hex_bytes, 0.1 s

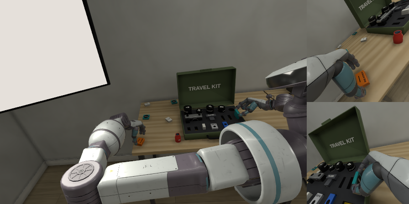R 488 709 944, -78 62 4, 4 -1 100, 28, tips 21 25 153, 22 91 155, 9 56 79. L -198 748 836, 0 100 1, -35 1 -93, 78, tips 21 -8 153, 34 -107 154, 9 -107 155. Base. Camera 1601, -7 51 86, 99 14 0

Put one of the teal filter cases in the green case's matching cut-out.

7CC7FF829800800800E3E800800800800800800800800800800800800800800800575800800800800800800800800800800800800
